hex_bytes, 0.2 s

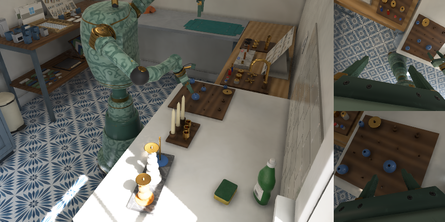R 145 850 1415, 49 87 10, 19 0 -98, 64. L 219 511 1796, 1 100 0, -23 0 -97, 110. Base. Camera 945, 0 59 81, 100 -1 0

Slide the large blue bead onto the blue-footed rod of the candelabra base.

7FB80F96980080080069F800800800800800800000800800800
